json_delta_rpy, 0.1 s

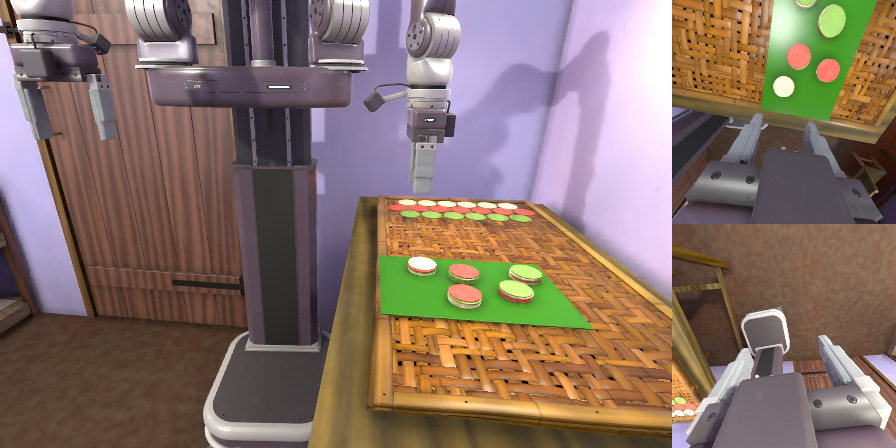R 347 -224 302, 0 0 -100, 0 -100 0, 94. L 311 335 218, 1 0 -100, 100 -7 1, 60. Base. Camera 924 198 377, -93 -1 -37, -2 100 1

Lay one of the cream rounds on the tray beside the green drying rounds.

{"left": {"position": {"x": -0.5, "y": 3.6, "z": -16.4}}}
